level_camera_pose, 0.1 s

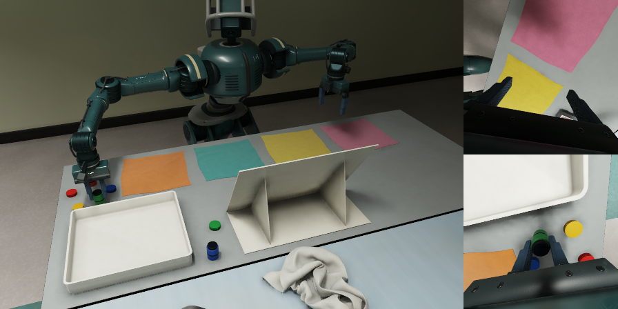R -475 766 992, 0 100 1, -96 0 -30, 33. L 395 637 1385, 0 100 1, 52 1 -85, 110. Base. Camera 807, -1 53 85, 100 2 0
R381692498500600501404500470033 L599659596500600501552501415110 B500500500

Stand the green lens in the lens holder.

R381685498500600500404500470000
